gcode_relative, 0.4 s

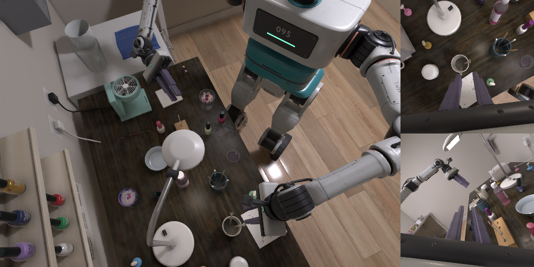R 431 -229 205, 35 93 -9, 59 -30 -75, 18. L 620 219 184, 16 -20 -97, -77 -63 0, 27. Base. Camera 755 174 994, -30 -27 -91, -61 79 -4

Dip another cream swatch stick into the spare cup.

T2 G91 G1 X13.1 Y13.1 Z-25.0 A0.7 B0.8 C-0.8 S27.5
